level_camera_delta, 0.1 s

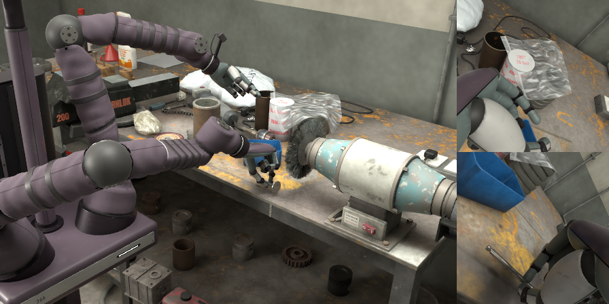R 126 734 1325, 39 92 -4, 69 -26 67, 0, tips 15 33 139, 15 50 141, 7 36 70, -9 35 61, -22 34 55. L 92 536 1521, 74 50 -44, -30 -34 -89, 9, tips 15 -24 140, 16 -60 141, 7 -35 80, -9 -32 70, -22 -32 63. Camera 1677, 1 44 90, 100 -2 0

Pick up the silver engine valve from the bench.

R504468526510508506500t500505499i501493497m500500500r500500499l500500500 L504504498t500501500i500500500m500500500r500500500l500500500
